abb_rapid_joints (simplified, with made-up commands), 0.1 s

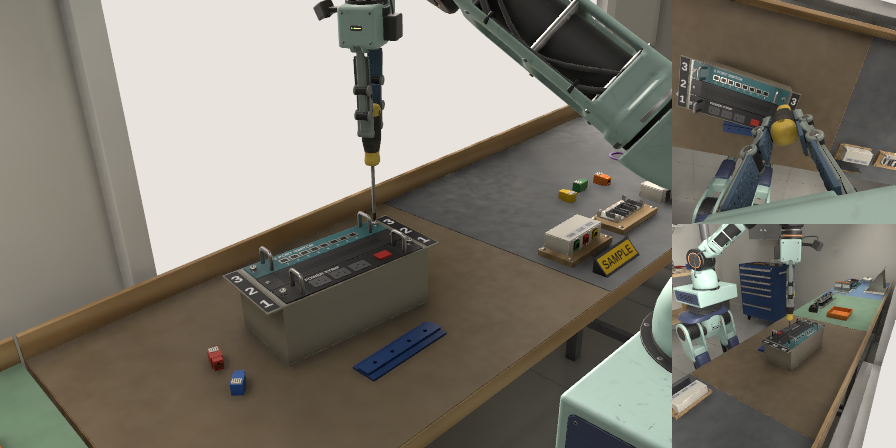R joints -14 54 -59 59 45 86 119, 640 -126 294, 1 1 -100, 46 -89 0, 31. Torso joints 451. Base. Camera -154 602 639, 70 -57 -44, -65 -76 -6
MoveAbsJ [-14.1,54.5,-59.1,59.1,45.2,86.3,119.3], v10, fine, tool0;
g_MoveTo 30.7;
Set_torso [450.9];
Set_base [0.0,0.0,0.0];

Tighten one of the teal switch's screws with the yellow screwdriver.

MoveAbsJ [-13.9,55.4,-60.3,57.8,46.0,88.0,130.1], v60, fine, tool0;
g_MoveTo 0.0;
Set_base [0.2,0.0,0.0];
